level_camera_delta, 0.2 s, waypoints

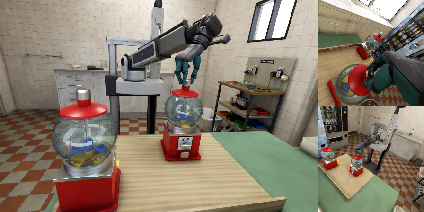R 111 88 580, 1 100 0, -82 1 -57, 28, tips 15 26 122, 24 68 124, 5 69 123, -8 28 66, -17 31 57. Base. Camera 401, 2 32 95, 100 -6 0

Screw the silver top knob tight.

R500500501500451500507t500495500i500504500m500505500r500500501l501500501 B500500500
